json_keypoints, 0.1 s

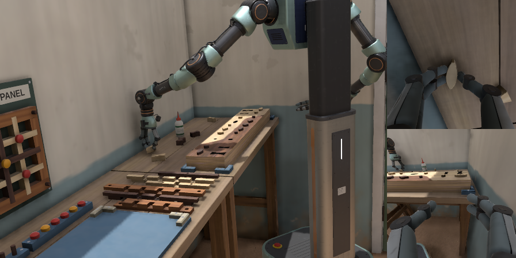R 334 -213 75, 65 73 -21, 75 -67 0, 58, tips 0 -38 146, 12 37 147, -12 37 147. L 357 658 34, 0 0 -100, -91 -41 0, 17, tips 0 18 145, 12 -15 147, -12 -17 147. Base. Camera -1364 1253 534, 88 -42 -23, -45 -89 -9
{"right": {"points": [256.2, -300.9, 100.4, 305.1, -187.3, 75.2, 363.5, -239.4, 75.0], "thumb": [0.0, -37.9, 145.9], "index": [11.5, 37.3, 146.8], "middle": [-11.5, 37.5, 146.6]}, "left": {"points": [357.3, 657.2, 154.3, 340.4, 650.0, 34.2, 374.3, 665.4, 34.3], "thumb": [0.0, 18.4, 145.3], "index": [11.5, -15.3, 146.8], "middle": [-11.5, -16.5, 146.7]}, "base": [0.0, 0.0, 0.000]}

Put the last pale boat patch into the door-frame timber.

{"right": {"points": [255.8, -300.9, 100.4, 304.8, -187.3, 75.4, 363.1, -239.3, 75.2], "thumb": [0.0, -37.5, 145.9], "index": [11.5, 37.0, 146.7], "middle": [-11.5, 37.1, 146.5]}, "left": {"points": [357.4, 622.5, 176.9, 349.3, 616.5, 56.8, 368.5, 626.7, 57.0], "thumb": [0.0, 11.7, 143.1], "index": [11.5, -9.7, 145.4], "middle": [-11.5, -12.8, 145.1]}}
